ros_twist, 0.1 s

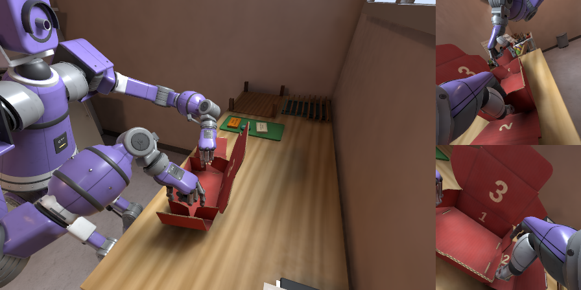R 520 -104 910, -5 0 -100, 100 1 -5, 52, tips 15 3 125, 14 96 124, 6 43 74, -10 40 66. L 515 110 859, -4 -28 -96, -25 93 -26, 0, tips 15 -41 124, 17 -52 125, 7 -45 63, -10 -43 56. Base. Camera 691 -450 1372, -16 79 -59, 98 19 -2

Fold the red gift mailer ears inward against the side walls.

right_twist: {linear: {x: 0.000, y: 0.000, z: 0.000}, angular: {x: 0.00, y: 0.00, z: 0.00}}
right_gripper: {position: 0.054}
right_thumb: {thumb_x: 0.000, thumb_y: 0.000, thumb_z: 0.000}
right_index: {index_x: 0.000, index_y: 0.000, index_z: 0.000}
right_middle: {middle_x: 0.000, middle_y: 0.000, middle_z: 0.000}
right_ring: {ring_x: 0.000, ring_y: 0.000, ring_z: 0.000}
left_twist: {linear: {x: 0.000, y: 0.000, z: 0.000}, angular: {x: 0.00, y: 0.00, z: 0.00}}
left_gripper: {position: 0.000}
left_thumb: {thumb_x: 0.000, thumb_y: 0.000, thumb_z: 0.000}
left_index: {index_x: 0.000, index_y: 0.000, index_z: 0.000}
left_middle: {middle_x: 0.000, middle_y: 0.000, middle_z: 0.000}
left_ring: {ring_x: 0.000, ring_y: 0.000, ring_z: 0.000}
cmd_vel: {linear: {x: 0.000, y: 0.000}, angular: {z: 0.00}}
